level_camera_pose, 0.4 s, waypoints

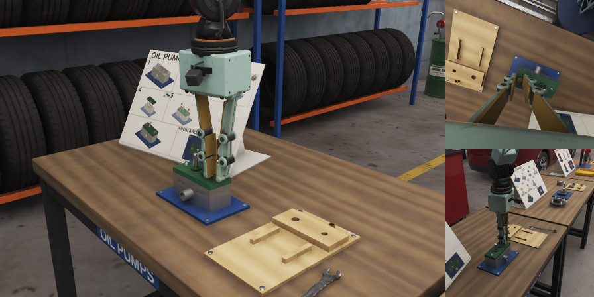R -15 367 886, 0 100 0, -79 0 62, 20. Base. Camera 467, 0 34 94, 100 1 0
R496592471500600500421500562020 B500500500

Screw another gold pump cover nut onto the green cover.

R502588469500600500411500545027
